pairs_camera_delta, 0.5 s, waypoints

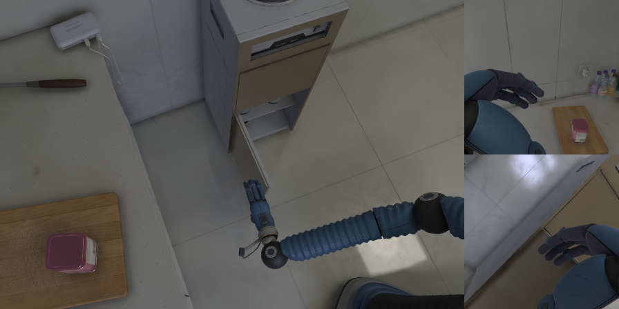R 64 162 1499, -19 -31 93, -16 -92 -35, 112, tips 15 -22 141, 23 105 142, 6 105 142, -10 105 137. L 68 218 437, -40 -34 85, 89 -35 28, 116, tips 15 27 139, 23 -111 142, 6 -111 142, -11 -112 137. Camera 1854, 4 -33 -94

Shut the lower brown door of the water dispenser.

R: position x=+88 y=-33 z=+18 rotation rx=+2.0 ry=-0.6 rz=-1.0 grip=+1 thumb thumb_x=+0 thumb_y=+0 thumb_z=+0 index index_x=+0 index_y=+0 index_z=+0 middle middle_x=+0 middle_y=+0 middle_z=+0 ring ring_x=+0 ring_y=+0 ring_z=+0 | L: position x=-1 y=+0 z=+0
